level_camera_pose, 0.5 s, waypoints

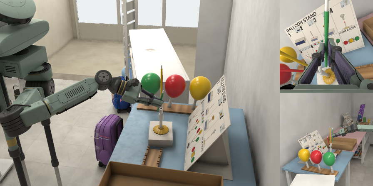R 66 627 1056, 92 38 -7, -25 45 -85, 6. Base. Camera 877, -1 48 87, 100 2 0
R517657514592538493475545415006 B500500500

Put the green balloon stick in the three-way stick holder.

R518656519596525490479550416001
